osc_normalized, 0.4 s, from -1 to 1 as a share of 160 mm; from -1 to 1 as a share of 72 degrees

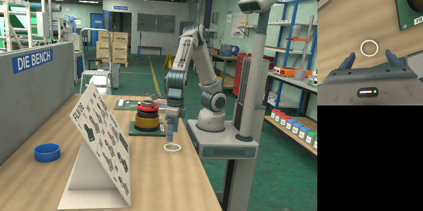R 335 374 68, 0 -1 -100, -34 -94 1, 92. Base. Camera 499 1352 471, -10 -96 -28, -99 8 6

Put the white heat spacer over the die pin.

[-0.013, 0.020, -0.102, 0.002, -0.004, 0.032, -0.68, 0.000, 0.000, 0.000]
